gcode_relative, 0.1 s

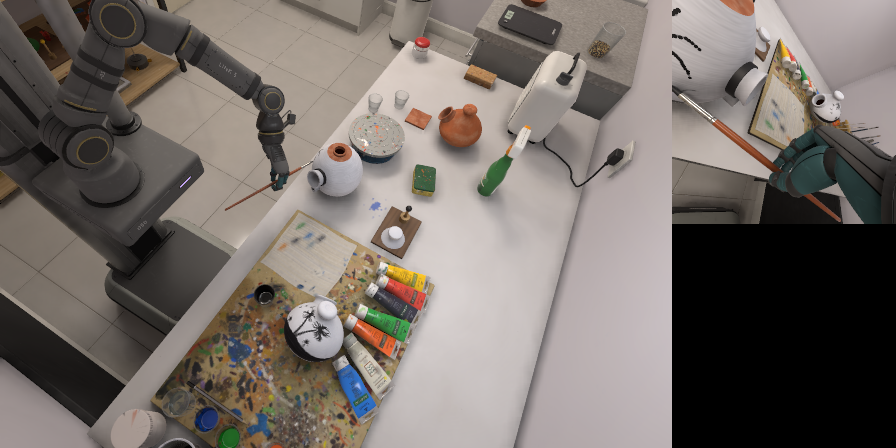R 379 238 839, -22 -17 -96, 84 -53 -10, 7, tips 13 33 104, 18 50 105, 4 54 105. Base. Camera 750 -212 1633, -18 46 -87, 87 49 8

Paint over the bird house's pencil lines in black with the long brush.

G91 G1 X1.4 Y-1.0 Z-0.2 A0.0 B0.0 C0.3 S4.4
